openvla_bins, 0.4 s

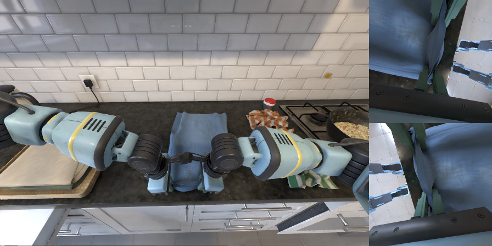R 59 218 481, -22 71 67, 0 -69 72, 11. L -51 221 478, 21 70 68, -1 70 -72, 13. Base. Head 0 42. Camera 1411, 0 -75 -67

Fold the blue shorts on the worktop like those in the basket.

128 126 131 128 129 129 14 128 127 131 128 128 127 12 128 128 128 128 128
